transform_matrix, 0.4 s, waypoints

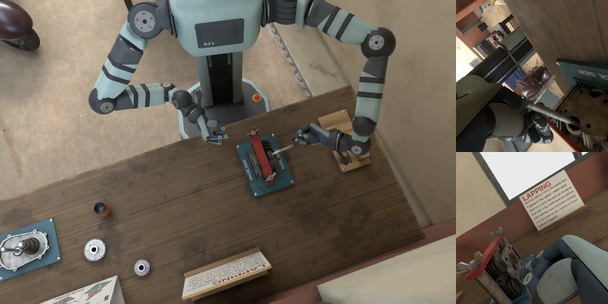R 379 -15 100, 28 94 -17, 96 -29 -1, 0, tips 17 37 67, 15 40 104, 5 37 62, -8 34 55. L 447 196 141, 18 -94 -28, 96 12 24, 0, tips 12 -52 97, 18 -35 102, 3 -24 94, -9 -37 47. Base. Camera 834 -45 1335, -31 2 -95, 13 99 -2
right matrix: 0.063 0.958 0.280 0.379 0.158 -0.287 0.945 -0.015 0.985 -0.015 -0.170 0.100; gripper: 0.000; thumb: 0.017 0.037 0.067; index: 0.015 0.040 0.104; middle: 0.005 0.037 0.062; ring: -0.008 0.034 0.055
left matrix: 0.198 0.963 0.185 0.447 0.315 0.116 -0.942 0.196 -0.928 0.244 -0.280 0.141; gripper: 0.000; thumb: 0.012 -0.052 0.097; index: 0.018 -0.035 0.102; middle: 0.003 -0.024 0.094; ring: -0.009 -0.037 0.047
base: 0.000 0.000 0.000

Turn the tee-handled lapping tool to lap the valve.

right matrix: 0.062 0.958 0.280 0.378 0.159 -0.286 0.945 -0.014 0.985 -0.014 -0.170 0.101; thumb: 0.018 0.037 0.068
left matrix: 0.745 0.640 0.187 0.431 0.324 -0.102 -0.941 0.199 -0.583 0.762 -0.283 0.135; thumb: 0.018 -0.071 0.082; index: 0.014 -0.021 0.094; middle: 0.003 -0.023 0.094; ring: -0.009 -0.036 0.047
